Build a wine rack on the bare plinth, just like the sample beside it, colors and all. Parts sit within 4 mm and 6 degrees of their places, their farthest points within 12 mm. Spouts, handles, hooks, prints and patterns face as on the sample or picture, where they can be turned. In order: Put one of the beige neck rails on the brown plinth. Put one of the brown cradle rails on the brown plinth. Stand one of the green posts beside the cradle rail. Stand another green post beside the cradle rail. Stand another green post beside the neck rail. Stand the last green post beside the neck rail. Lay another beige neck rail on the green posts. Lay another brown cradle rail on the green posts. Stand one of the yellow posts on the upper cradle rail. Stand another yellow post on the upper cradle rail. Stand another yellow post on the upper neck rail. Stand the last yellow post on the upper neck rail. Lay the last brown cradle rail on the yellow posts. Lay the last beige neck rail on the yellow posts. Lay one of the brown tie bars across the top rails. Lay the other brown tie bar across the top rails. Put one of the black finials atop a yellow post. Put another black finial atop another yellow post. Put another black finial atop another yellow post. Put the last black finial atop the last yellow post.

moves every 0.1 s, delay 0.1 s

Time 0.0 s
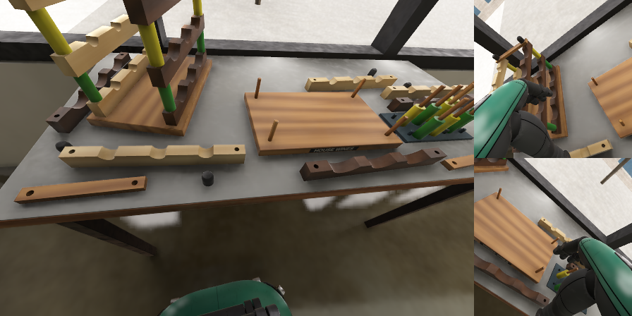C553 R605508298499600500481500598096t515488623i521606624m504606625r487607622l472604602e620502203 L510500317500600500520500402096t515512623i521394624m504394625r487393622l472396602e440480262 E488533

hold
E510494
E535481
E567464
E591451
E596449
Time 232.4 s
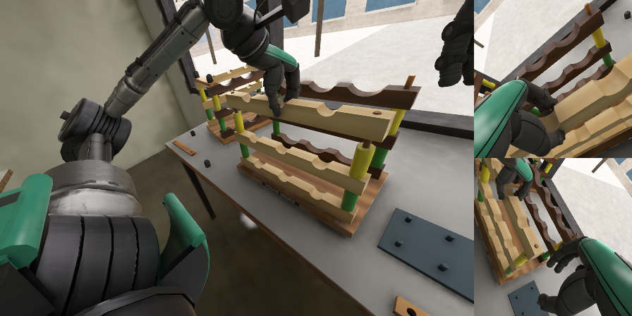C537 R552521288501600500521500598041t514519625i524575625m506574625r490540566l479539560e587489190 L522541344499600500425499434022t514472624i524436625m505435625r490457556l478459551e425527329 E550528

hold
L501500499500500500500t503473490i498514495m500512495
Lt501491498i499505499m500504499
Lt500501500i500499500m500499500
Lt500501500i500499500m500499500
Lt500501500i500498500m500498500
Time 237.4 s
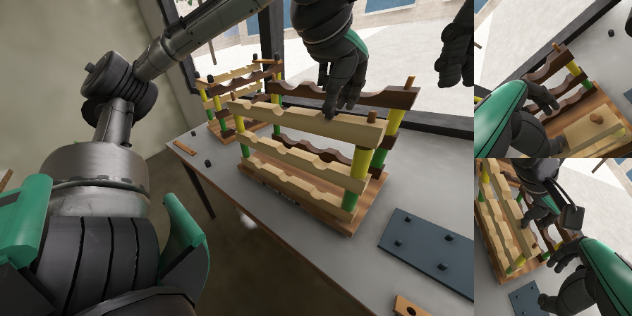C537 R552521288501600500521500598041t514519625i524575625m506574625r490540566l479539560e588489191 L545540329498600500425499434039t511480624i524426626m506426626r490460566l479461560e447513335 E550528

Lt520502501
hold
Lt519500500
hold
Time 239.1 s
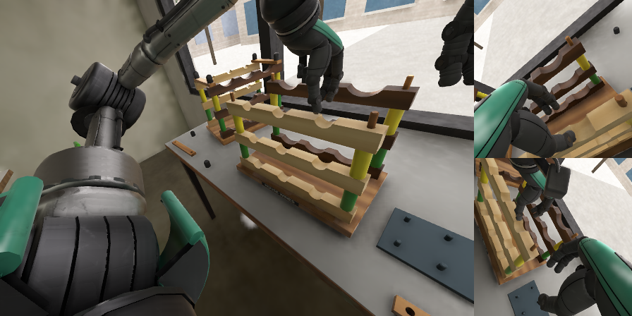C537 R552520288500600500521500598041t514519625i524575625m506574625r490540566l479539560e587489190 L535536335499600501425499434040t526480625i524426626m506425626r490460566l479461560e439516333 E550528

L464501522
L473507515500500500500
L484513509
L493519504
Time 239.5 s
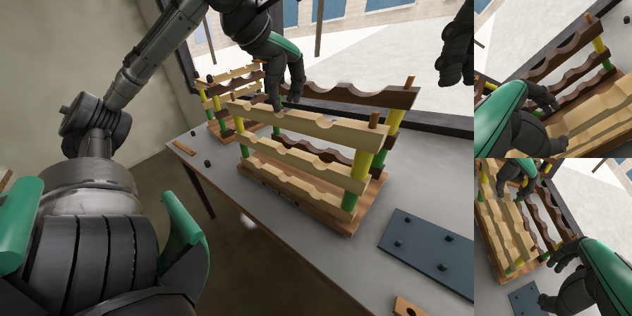C537 R552520288501600500521500598041t514519625i524575625m506574625r490540566l479539560e587489190 L522538343500600500425500434041t515481624i524426626m506425626r490460566l479461560e427525330 E550528

L498521502
L500519500
L501515499
L500508500
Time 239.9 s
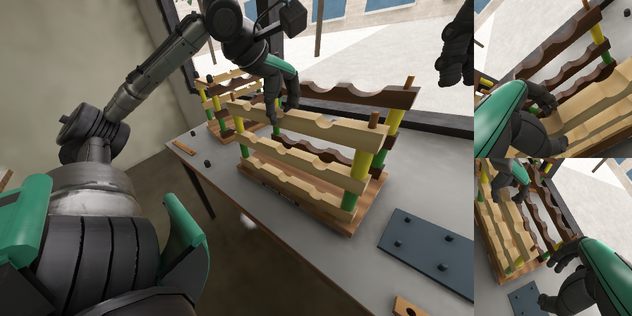C537 R552521288500600500521500598041t514519625i524575625m506574625r490540566l479539560e587489190 L521546343499600500425500434041t515481624i524426626m506425626r490460566l479461560e423529329 E550528

L500503500
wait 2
Lt500495500i500506500m500506500
hold
L500500500t500495500i500506500m500506500
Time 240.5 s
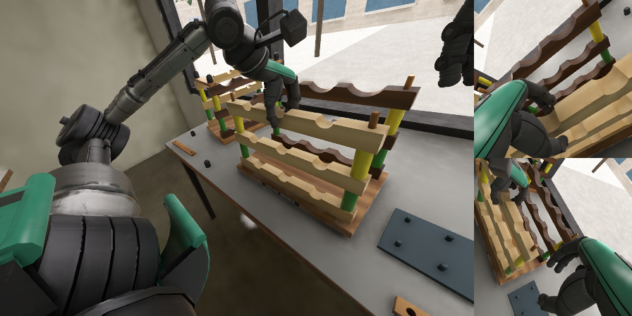C537 R552521288501600500521500598041t514519625i524575625m506574625r490540566l479539560e587489190 L521547343499600500425500434039t515480624i524427626m506427626r490460566l479461560e423530329 E550528

Lt500496500i500506500m500506500
Lt500496500i500506500m500506500
Lt500496500i500501500m500506500
Lt500494499i499504499m500503499
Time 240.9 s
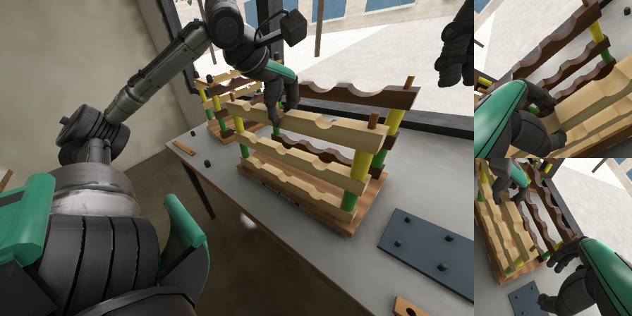C537 R552521288500600500521500598041t514519625i524575625m506574625r490540566l479539560e587489190 L521547344499600500425500434026t515475625i524434626m506434626r490460566l479461560e423530329 E550528

Lt501481495i498510497m500509496r500500498l500500498
Lt503469488i498517494m499515492r500500497
Lt503466486i498518493m499517492l501500497
Lt504466486i498519493m499518492r500500497
Lr500500497l501500498
Lr500500497l500500498
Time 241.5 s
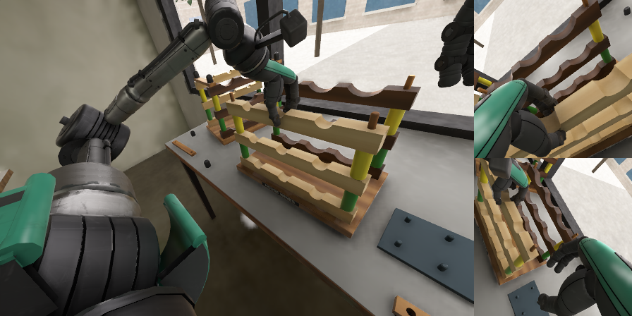C537 R552521288500600500521500598041t514519625i524575625m506574625r490540566l479539560e587489190 L521547343499600500425500434022t516473624i524436625m506436625r490460563l479461556e423530329 E550528

Lm499517492r500500497l500500498
hold
Lr500499497l500499498
hold
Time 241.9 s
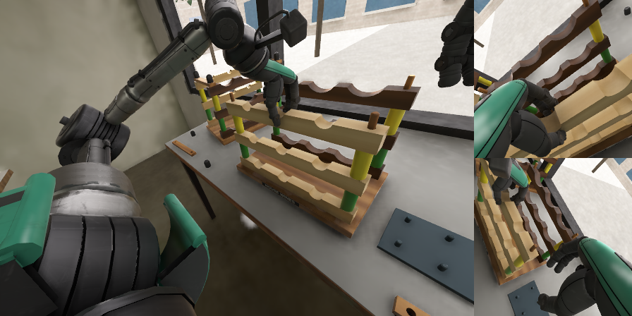C537 R552521288500600500521500598041t514519625i524575625m506574625r490540566l479539560e587489190 L521547344499600500425500434022t516473624i525436625m506436625r491460559l479460554e423530329 E550528

hold
L501501499r499499499l500499498
L503502499
L504503499
L504504498r500498499
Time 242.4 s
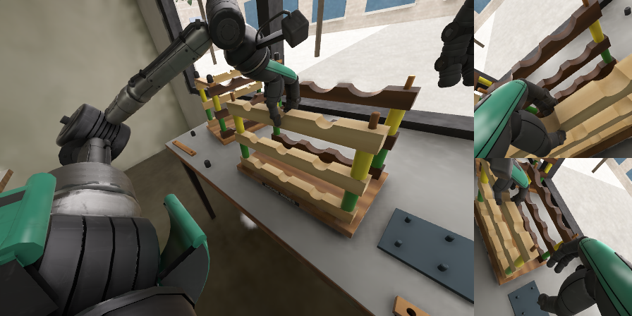C537 R552521288501600500521500598041t514519625i524575625m506574625r490540566l479539560e587489190 L522547344499600501425500434022t515473624i525436625m506436625r490459557l478459551e423530329 E550528

L503504498
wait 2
E493499
E472497
E440494
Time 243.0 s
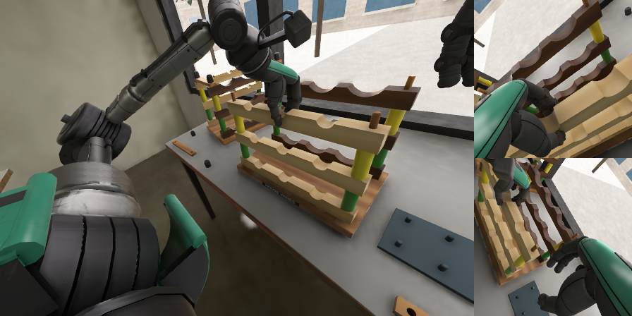C537 R552521288501600500521500598041t514519625i524575625m506574625r490540566l479539560e587489191 L522547344499600501425500433022t514473624i525436625m506436625r490457556l478459551e424529329 E550528

E404490
E374487
E356485
Lt506465485i496519493 E350485
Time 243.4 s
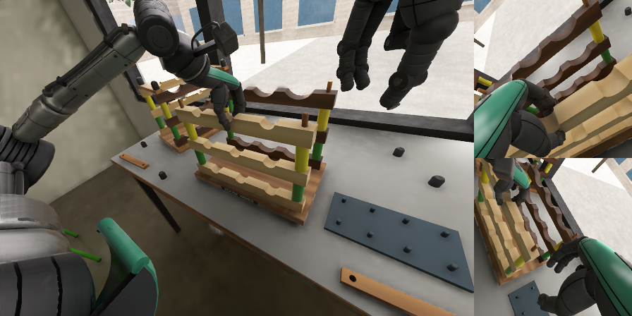C538 R532520301501600500490500599041t514519625i524575625m506574625r490540566l479539560e595488218 L486547344499600500450500414022t514473624i525436625m506436625r490457556l478459551e397529300 E532526

E359486
E381488
E414491
hold
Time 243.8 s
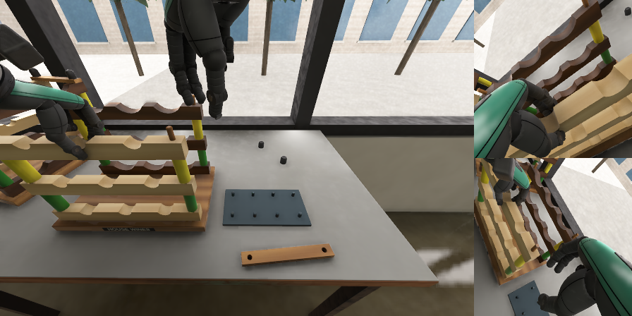C538 R488520304501600500437500578041t514519625i524575625m506574625r490540566l479539560e586488270 L426547316499600500505500400022t514473624i523436625m505436625r490457556l478459551e375529230 E498523

hold
hold
L502504501499500500500
hold
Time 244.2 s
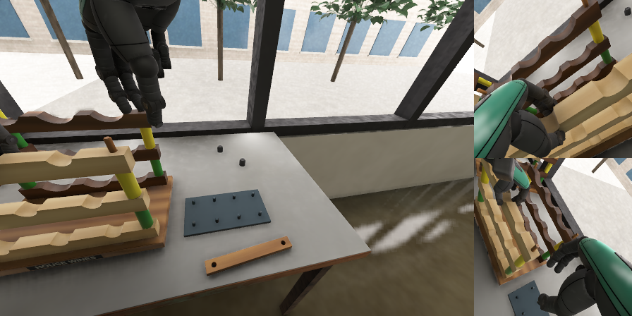C536 R475520301501600500425500567041t514519625i524575625m506574625r490540566l479539560e578489283 L412547302499600500521500402022t514473624i523436625m505436625r490457556l478459551e377529209 E488522

hold
hold
R506500503 L501501500t504478493i499512496m500510496
R513500507500501500500 L501500500500500500500t501496499i500502499m500502499
R525501513500502500500 L501500500t500501500i500499500m500499500
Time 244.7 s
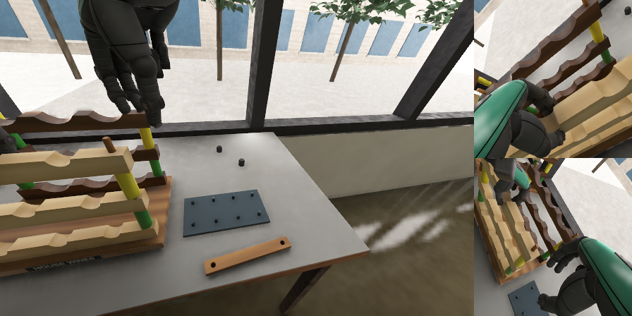C536 R476520301501600500425500566041t514519625i524575625m506574625r490540566l479539560e578489283 L412547302499600499521499402022t514473624i524436625m505436625r490457556l478459551e377529209 E488522

R536501518500503500500 L501500500t500501500i499498500m500499500
R547501523500504500500e538516493 Lt500501500i500498500m500498500
R554502526500504500500e541519490 L501499500t500501500i500498500m500498500
R557502528500505500500e541522488 L500493500t500506500i500493500m500493500r500502502l500501501
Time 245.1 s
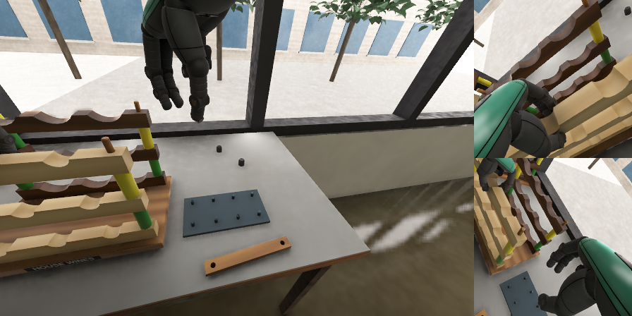C536 R492521309500600500428500570041t514519625i524575625m506574625r490540566l479539560e594496280 L412547301499600499521499402027t514476624i523434625m506434625r490457556l478459551e377529209 E488522

R558502528500506499500e538523487 L501485500t501508500i500491500m500490500r500501504l500501503
R558502528500506499500e534523486 L504472501t501506500r500503505l500502506
R558502528500505499500e530523486 L511462503i500496500m501496500r500501506e504477515
R558502528500505499500e527523486 L528461509
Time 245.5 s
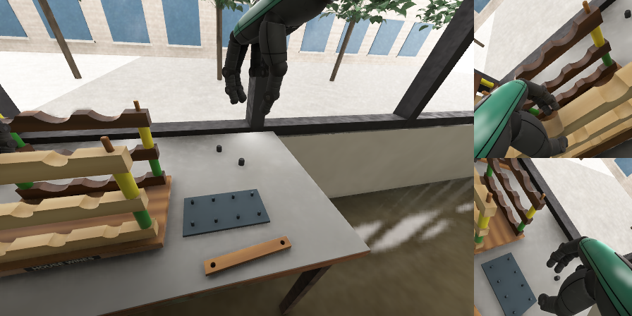C536 R512521318500600500433500574041t514519625i524575625m506574625r490540566l479539560e605503276 L413541302499600499521499402043t515483624i523425625m506425625r490459560l478460554e377526211 E488522

R557502527500505500500e523521486 L546467516r500499503l500500503
R551502525500505500500e519518487 L558479520r500500502l501500502
R543502521e513513490 L562488521t500499500r500500502l501500502
R530501514500502499500 L563495521
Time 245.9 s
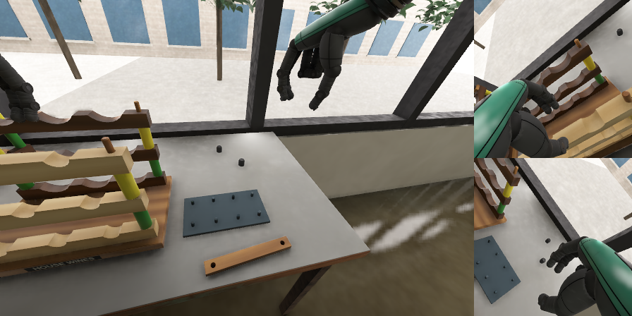C536 R535523329500600500438500579041t514519625i524575625m506574625r490540566l479539560e615512270 L429528307499600499521499402045t515483624i523424625m507424625r490459565l478461558e382512224 E488522

R518500509 L563497520
R508500504 L563503518
L563509515501499500500e536478537
L562519510e536483534
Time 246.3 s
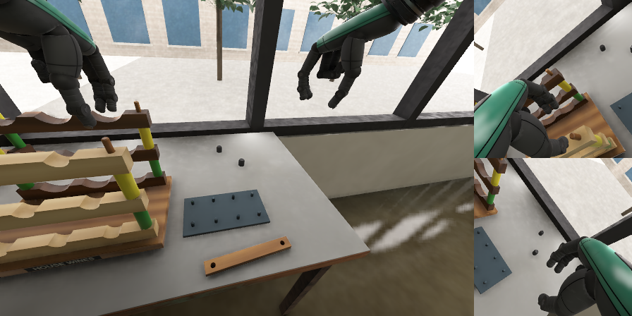C536 R544523334500600500440500580041t514519625i524575625m506574625r490540566l479539560e617515268 L455527315499600499521499402044t515482624i523424625m507424625r490459566l479461559e394500241 E488522

L560526505501498499500e536487531
L556534499500498499500e534493529
L551541494500498499500e531497526
L544548489500498500500e530501525
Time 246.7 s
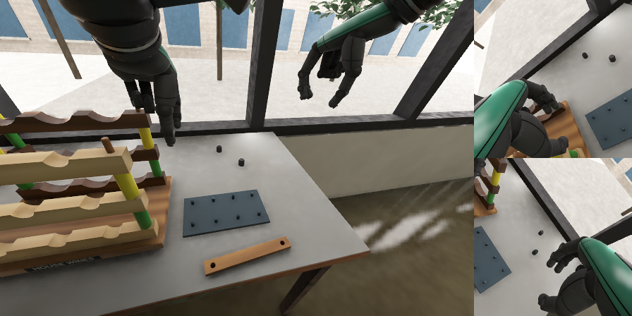C536 R544523334501600500440500580041t514519625i524575625m506574625r490540566l479539560e617515268 L479537317499600500524500403044t515482624i523424625m507424625r490459566l479461559e409494254 E488522

R500499500 L539551485e529503523
L535554483500498499500e529506522
L533555482500498499500
L532555481
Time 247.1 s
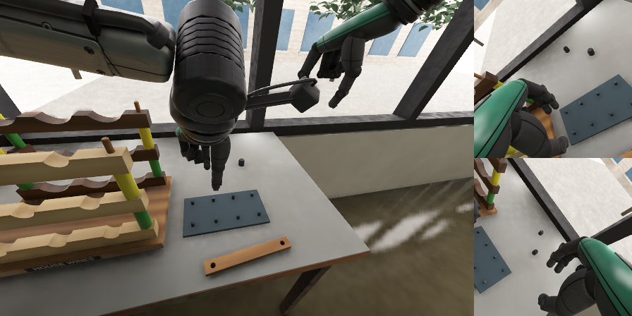C536 R544523334501600500440500580041t514519625i524575625m506574625r490540566l479539560e617515269 L496557312499600500526500404044t515482624i523424625m507424625r490459566l479461559e422495264 E488522

L532555481500499500500
L530556481500498500500e542518522
L529555483e542519519
L523550487e535525517
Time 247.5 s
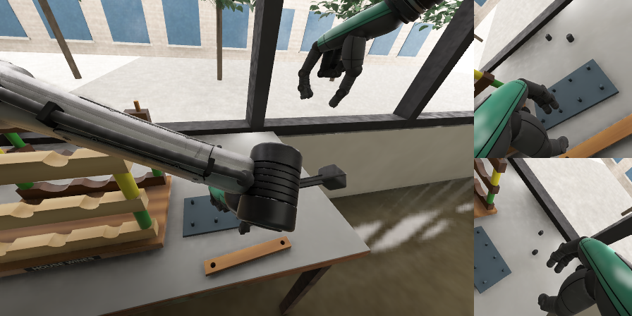C536 R544523334501600500440500580041t514519625i524575625m506574625r490540566l479539560e617514268 L511583303498600500529500404044t515482624i523424625m507424625r490459566l479461559e441503275 E488522

L517543490500499500500e522535518
L509531494e509534514
L504520497e501529510
L501509500e498517505
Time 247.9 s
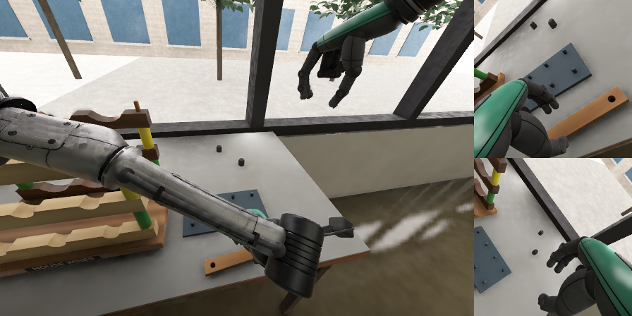C536 R544523334501600500440500580041t514519625i524575625m506574625r490540566l479539560e617514268 L517598300498600500530500405044t515482624i523424625m507424625r490459566l479461559e447514280 E488522

hold
hold
hold
L499502500t500499500m500501500e498505501
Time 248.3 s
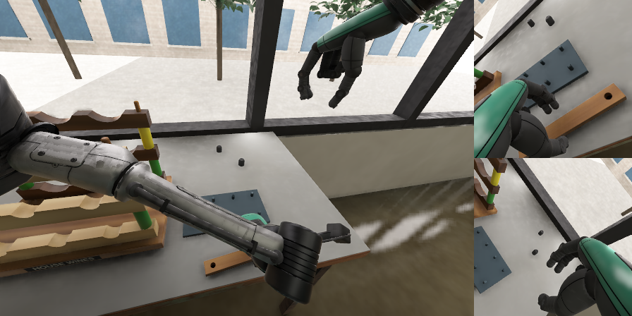C536 R544523334501600500440500580041t514519625i524575625m506574625r490540566l479539560e617515268 L517601300498600500530500405044t515482624i523424625m507424625r490459566l479461559e447518281 E488522

L499506500t500492499i500503500m500504499r500500499l500500499e496512503
L499512500501500499500t500498500i500502500m500502500r500501500l500500501e496519504
L499515501t500495500i500503500m500503500l501500500e496522504
L499513501t501488498i500507499m500506499r500500498l500499498e496521503
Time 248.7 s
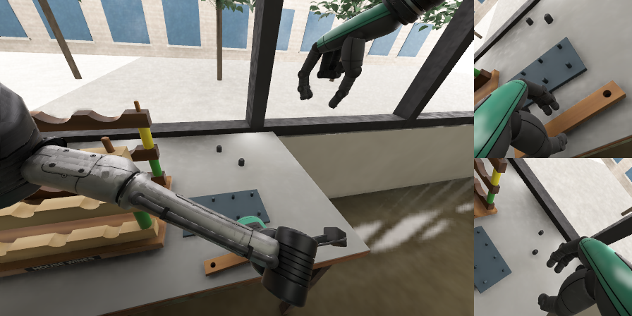C536 R544523334501600500440500580041t514519625i524575625m506574625r490540566l479539560e617515268 L517605300499600501530501405037t515478624i523426625m506427625r490460566l479461560e445525282 E488522

L499509500t500498500i500501500m500501500r500499500l500500499e497517502
L500505499t500505500r500500501l500500501e499510501
Lt499509501
Lt499508501i501497500m500498500
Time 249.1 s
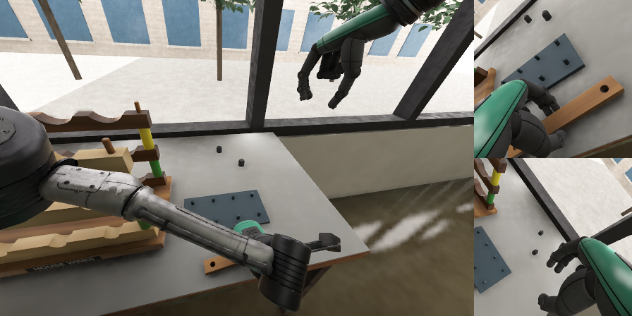C536 R544523334501600500440500580041t514519625i524575625m506574625r490540566l479539560e617515269 L517607300499600501530501405031t515475623i523429625m506428625r490460566l479461559e445529283 E488522

L500501500t500506501
Lt500501501i500502500m500503500
L500500499t500497501
Li500504500m500504500
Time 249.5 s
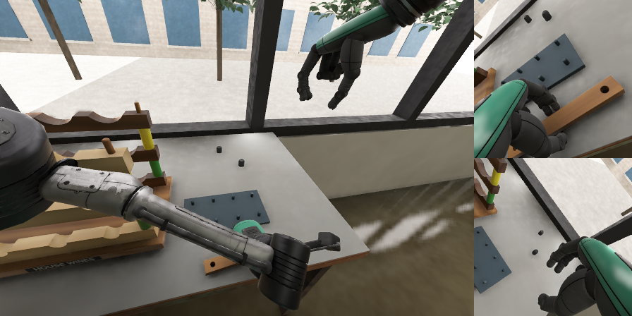C536 R544523334501600500440500580041t514519625i524575625m506574625r490540566l479539560e617515269 L517607300499600501530501405032t515476624i524429625m506430625r490460566l479461560e444529283 E488522

L500500500501500500500t500496500i500504500m500504500
L500500500t500495499i500504500m500504500
Lt500494499i500504500m500505500
L500499500t500499500i500504500m500502500
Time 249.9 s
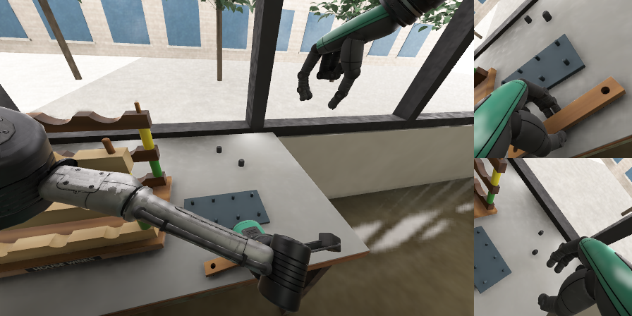C536 R544523334501600500440500580041t514519625i524575625m506574625r490540566l479539560e617515269 L517607300500600501530501405026t515474624i524433625m507434625r490460566l479461560e444529283 E488522

L499494501500501500500t500497500i500501500
L496487503500504500500t501490497i499502499m500503498r500499498l500500498
L489475509500510500500t501483495i499505498m499506497r500500497
L481465516500516500500i499506498m499507497l501500497
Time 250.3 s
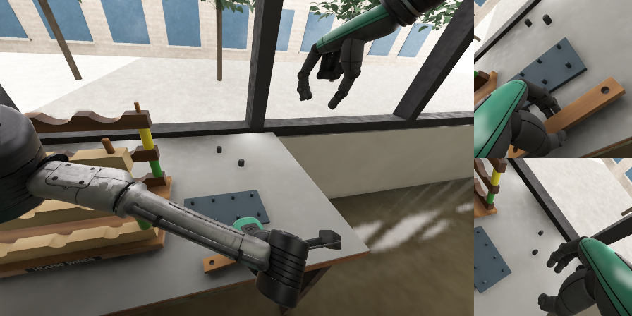C536 R544523334500600500440500580041t514519625i524575625m506574625r490540566l479539560e617515269 L516604301499600501526501403024t515472624i524433625m507434625r490460565l479461559e443528283 E488522

L473455522500520500500i499508498r500500497e448472482
L468450526500523500500m500508497r500500497l501499497e443474475
L466448527500527500500r500500497e441481469
L466448528500530500500r500500497l500500498e444489466
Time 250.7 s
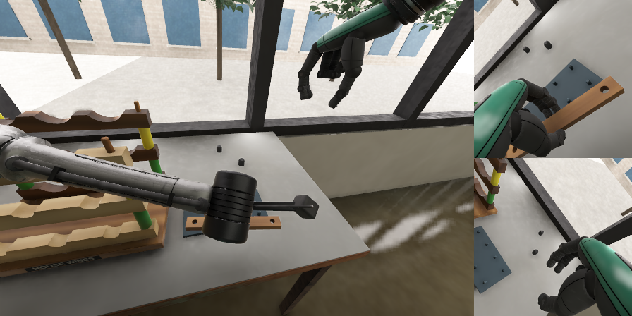C536 R544523334500600500440500580041t514519625i524575625m506574625r490540566l479539560e617514268 L505585310500600501497501400023t515472624i523434625m506434625r491460561l479460555e424518276 E488522

L465449527500532500500r499500497l500500498e450493465
L464449526500533500500
L463450524500534500500r500499498l500499498
L463451522501534500500
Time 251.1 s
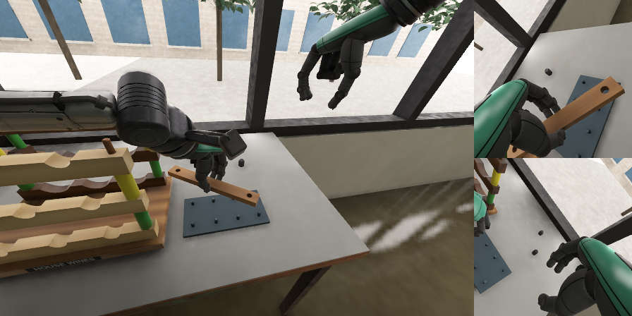C536 R544523334500600500440500580041t514519625i524575625m506574625r490540566l479539560e617515269 L491565322500600500454500411023t515472624i523434625m506434625r490460558l479460553e403515263 E488522

L463453518501534500500
L462455515500534501500r499499499l500499499
L461456511500534501500
L460456508500534500500
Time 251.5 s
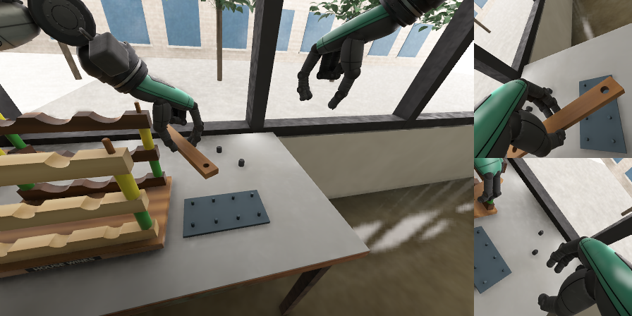C536 R544523334501600500440500580041t514519625i524575625m506574625r490540566l479539560e617515269 L475546329500600500419500441023t515472624i523434625m506434625r490459557l478459551e397518258 E488522

L457456505500531500500r500498499
L454459502500527501500e510489506
L456471501500517501500
L463486500500508501500
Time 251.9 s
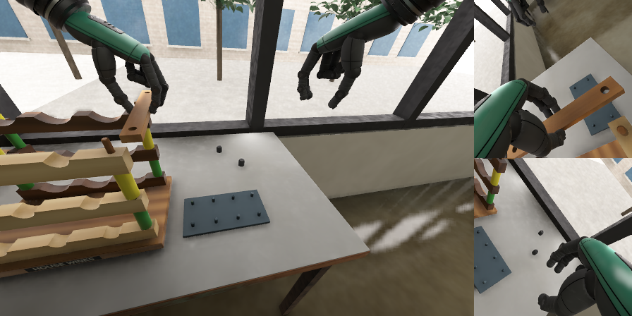C536 R544523334501600500440500580041t514519625i524575625m506574625r490540566l479539560e617514268 L457528331501600500403501478023t515472624i523434625m506434625r490457556l478458551e400517260 E488522

L477502500
L490511500
L498510500499500501500
hold
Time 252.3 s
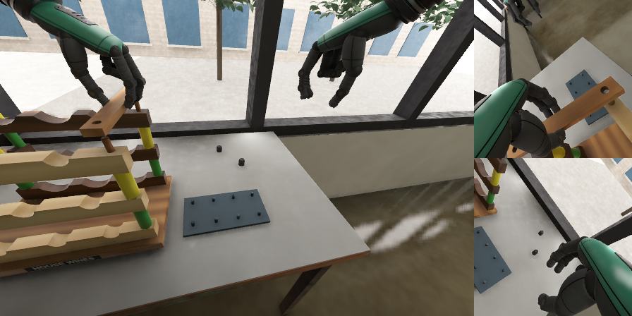C536 R544523334501600500440500580041t514519625i524575625m506574625r490540566l479539560e617514269 L449529331501600500402501481023t515472624i523434625m506434625r490457556l478458551e399517260 E488522

hold
hold
L501501499498501499500
L502503499496502498500
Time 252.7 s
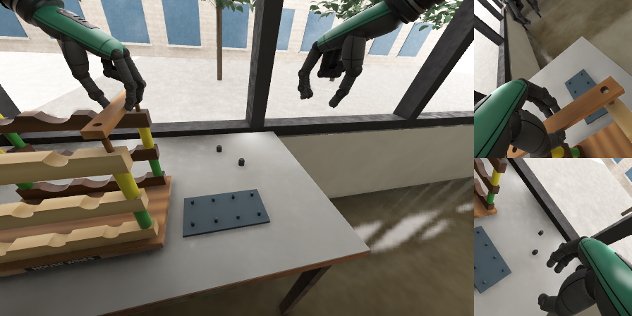C536 R544523334501600500440500580041t514519625i524575625m506574625r490540566l479539560e617514268 L449530331501600499402501481023t515472624i523434625m506434625r490457556l478458551e399518260 E488522

L502504499
L501505500498501499500
L500504500
L500504500499500500500
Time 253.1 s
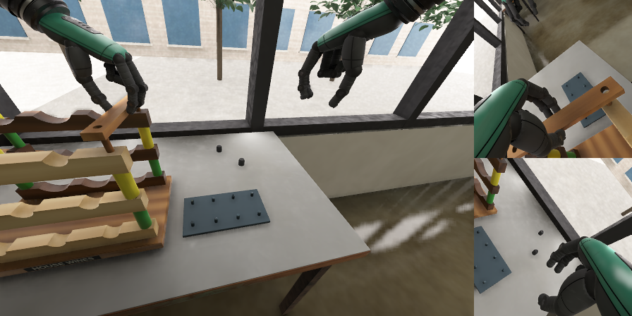C536 R544523334501600500440500580041t514519625i524575625m506574625r490540566l479539560e617514268 L450532331503600495401502483023t515472624i523434625m506434625r490457556l478458551e400519261 E488522

L500502502499500500500
L500501504
L500501503501500500500
L500503500503500501500
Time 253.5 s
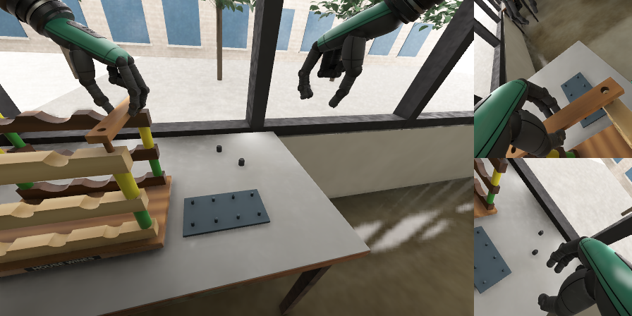C536 R544523334501600500440500580041t514519625i524575625m506574625r490540566l479539560e617514268 L450532332503600494401502483023t515472624i523434625m506434625r490457556l478458551e400519262 E488522

L499503498504500501500
L500505498503500500500
L500505499502500500500
hold
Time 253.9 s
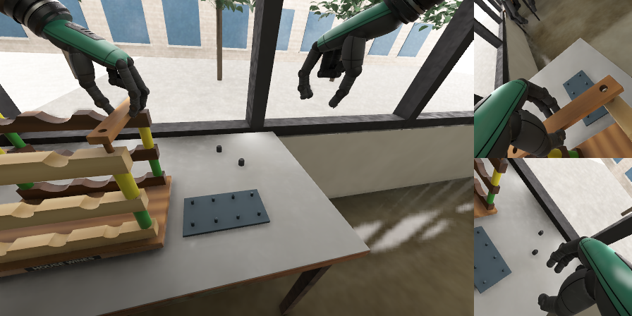C536 R544523334501600500440500580041t514519625i524575625m506574625r490540566l479539560e617515269 L450533332503600499401502483023t515472624i523434625m506434625r490457556l478458551e399520261 E488522

hold
L500500500498500500500
L501497500
L501497500498501499500
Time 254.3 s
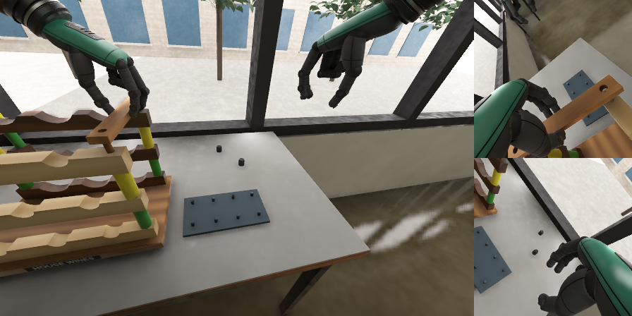C536 R544523334501600500440500580041t514519625i524575625m506574625r490540566l479539560e617514269 L450533331502600498401502483023t515472624i523434625m506434625r490457556l478458551e398520260 E488522

L500498500500502499500
L499500499502502500500
L500502498503501501500
L500504498503500501500e495499495
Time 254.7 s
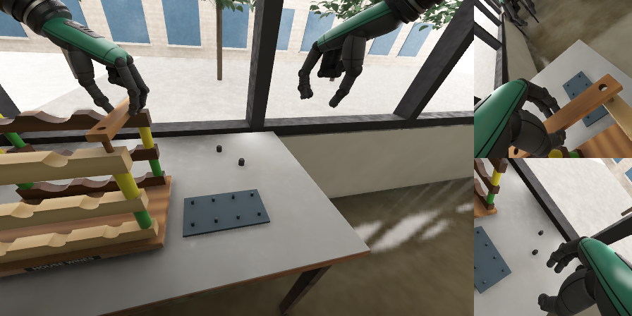C536 R544523334501600500440500580041t514519625i524575625m506574625r490540566l479539560e617514268 L450533331503600499401503485023t516472624i523434625m506434625r490457556l478458551e399520261 E488522

L500506499503500501500t499486496m500507498
hold
L500505500500500500500
hold
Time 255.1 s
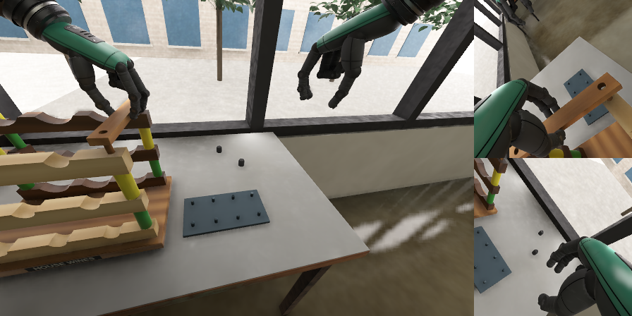C536 R544523334501600500440500580041t514519625i524575625m506574625r490540566l479539560e617515269 L450534331502600503401502485023t515472624i523434625m507435625r490457556l478458551e397520259 E488522

hold
L500500501499500500500
L501497500498500500500
L500497501498501499500
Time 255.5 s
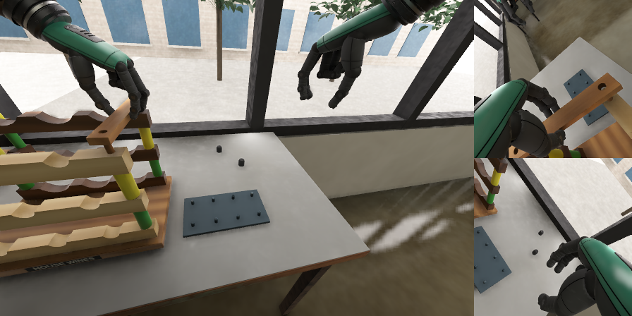C536 R544523334501600500440500580041t514519625i524575625m506574625r490540566l479539560e617515269 L450534331502600501401502485023t515472624i523434625m507434625r490457556l478458551e397520259 E488522

L500498501499502499500
L500500500502502500500
L500502499504501501500
L500504499504500501500
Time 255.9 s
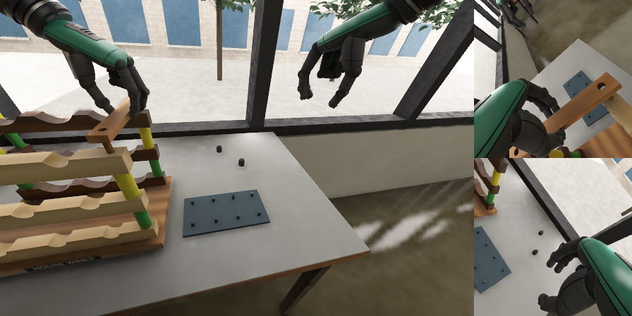C536 R544523334501600500440500580041t514519625i524575625m506574625r490540566l479539560e617515268 L450533332502600502401503487023t515472624i523434625m507435625r490457556l478458551e398520260 E488522

L500505499
L500505500
hold
hold
L500501500499500500500
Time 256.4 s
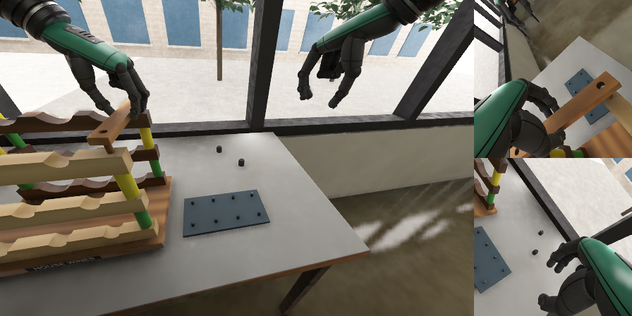C536 R544523334501600500440500580041t514519625i524575625m506574625r490540566l479539560e617515269 L450534332502600505401502487023t515472624i523434625m507435625r490457556l478458551e397521259 E488522

L501497500498500500500
L500497500498501499500
L500498501499502499500
L500500500502501500500
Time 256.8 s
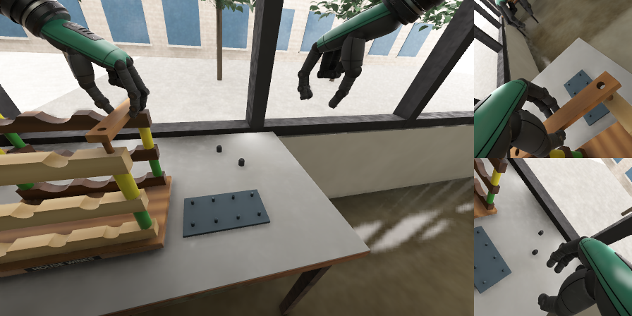C536 R544523334501600500440500580041t514519625i524575625m506574625r490540566l479539560e617515268 L450533331503600503401503487023t515472624i523434625m507435625r490457556l478458551e398520259 E488522

L500502499503501501500
L500504498504500501500
L500505499
L500505500
